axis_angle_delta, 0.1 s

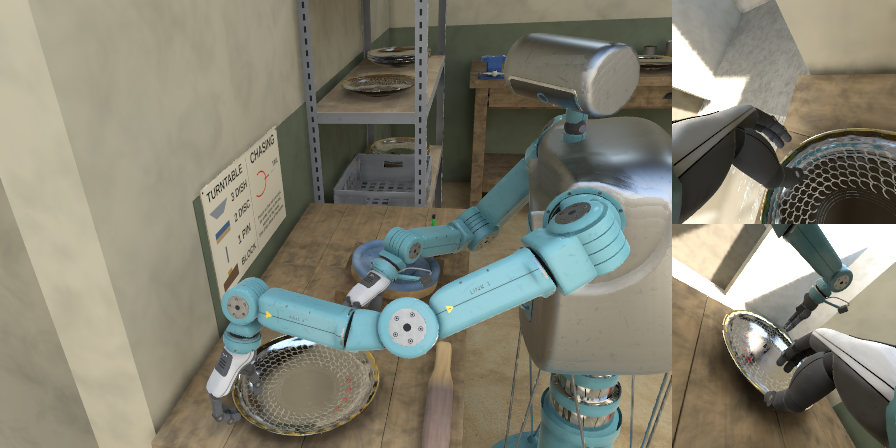R 494 136 76, 19 28 -94, 52 78 34, 42, tips 15 18 124, 24 75 126, 6 75 125. L 647 375 75, -19 -29 -94, -50 -80 34, 42, tips 15 -18 124, 24 -75 125, 7 -76 125. Base. Camera 219 1037 811, 28 -85 -44, -96 -29 -6

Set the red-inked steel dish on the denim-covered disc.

right position: -0.1 0.0 -0.4; thumb: 0.0 0.0 0.0; index: 0.0 0.0 0.0; middle: 0.0 0.0 0.0
left position: 0.0 0.0 -0.4; rotation: 0.55 -0.83 0.07 0.1; gripper: 4.3; thumb: 0.0 0.0 0.0; index: 0.0 0.0 0.0; middle: 0.0 0.0 0.0
base: 0.0 0.0 0.0
